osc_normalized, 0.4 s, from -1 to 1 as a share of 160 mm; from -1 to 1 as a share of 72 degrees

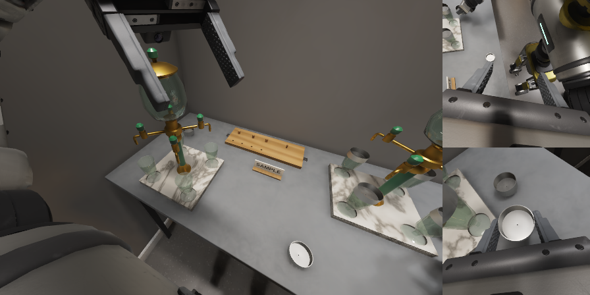R 417 -490 65, 64 -38 -67, -51 -86 0, 58. L 245 119 456, -29 -64 -71, -91 41 0, 80. Base. Head 25 43. Camera 115 35 510, 66 31 -68, 42 -91 0

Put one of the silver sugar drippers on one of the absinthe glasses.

[-0.065, 0.632, 0.024, 0.005, -0.001, 0.183, 0.03, 0.000, 0.000, 0.000, 0.000, 0.000, 0.000, -0.45, 0.000, 0.000, 0.000, 0.000, 0.000]
